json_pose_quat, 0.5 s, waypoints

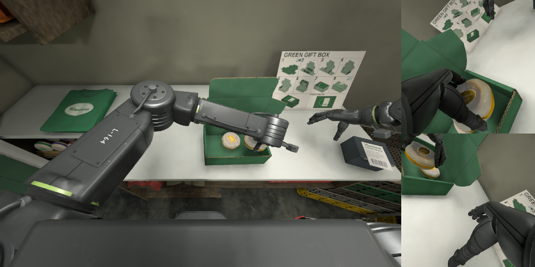R 436 -481 978, 0 0 -100, 80 60 0, 81, tips 13 -10 103, 18 89 104, 4 89 105, -10 90 103, -23 85 87. L 408 -228 949, 0 0 -100, -92 38 0, 76, tips 13 6 104, 18 -81 107, 3 -85 105, -10 -80 102, -23 -81 90. Base. Head 0 55. Camera 125 -4 1401, 57 0 -82, 0 -100 0
{"right": {"position": [0.436, -0.481, 0.978], "rotation": [0.000, 0.448, 0.894, -0.001], "gripper": 0.081, "thumb": [0.013, -0.010, 0.103], "index": [0.018, 0.089, 0.104], "middle": [0.004, 0.089, 0.105], "ring": [-0.010, 0.090, 0.103], "little": [-0.023, 0.085, 0.087]}, "left": {"position": [0.408, -0.228, 0.949], "rotation": [0.000, -0.557, 0.831, 0.001], "gripper": 0.076, "thumb": [0.013, 0.006, 0.104], "index": [0.018, -0.081, 0.107], "middle": [0.003, -0.085, 0.105], "ring": [-0.010, -0.080, 0.102], "little": [-0.023, -0.081, 0.090]}, "base": [0.000, 0.000, 0.000], "head": [0.000, 0.960]}

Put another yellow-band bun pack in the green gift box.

{"right": {"gripper": 0.080, "index": [0.017, 0.089, 0.104], "middle": [0.004, 0.090, 0.105], "little": [-0.024, 0.088, 0.086]}, "left": {"position": [0.419, -0.227, 0.915], "rotation": [0.001, -0.557, 0.830, 0.002], "gripper": 0.074, "thumb": [0.013, 0.004, 0.105], "index": [0.018, -0.084, 0.106], "middle": [0.003, -0.085, 0.106]}}
